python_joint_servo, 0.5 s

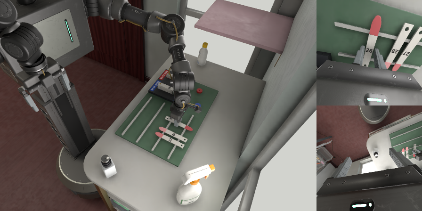R joints 133 28 -94 138 -70 37 -154, 340 -160 404, 0 0 -100, 0 100 0, 110. L joints 83 24 -115 71 -62 3 -32, 588 258 32, 0 0 -100, 15 -99 0, 27. Torso joints 902. Base. Camera 908 -328 952, -39 51 -77, 78 63 2
right.servo_j([2.323, 0.483, -1.644, 2.409, -1.221, 0.644, -2.694])
right.gripper.move(0.110)
left.servo_j([1.447, 0.412, -1.999, 1.231, -1.085, 0.045, -0.562])
left.gripper.move(0.027)
torso.move(0.902)
base.move(0.000, 0.000, 0.000)

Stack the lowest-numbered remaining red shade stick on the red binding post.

left.servo_j([1.444, 0.411, -1.999, 1.230, -1.083, 0.042, -0.561])
left.gripper.move(0.022)
